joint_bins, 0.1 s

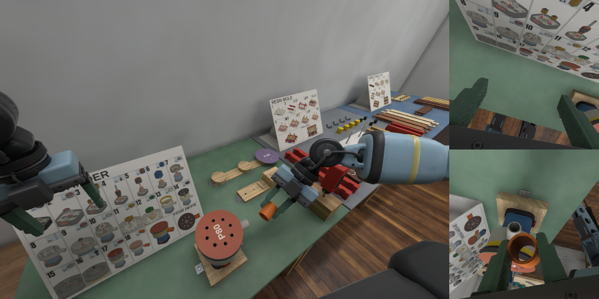R joints 119 71 -109 121 -59 56 87, 384 -221 163, -7 62 -78, -80 -51 -33, 30. L joints 141 49 -107 115 -69 88 84, 421 221 278, -1 0 -100, 36 -93 0, 85. Torso joints 456. Base. Head -16 36. Camera 167 -24 567, 77 -22 -59, -28 -96 0

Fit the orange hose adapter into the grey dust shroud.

126 131 129 131 132 115 139 43 128 128 128 128 128 128 128 198 128 128 128 128 128 128
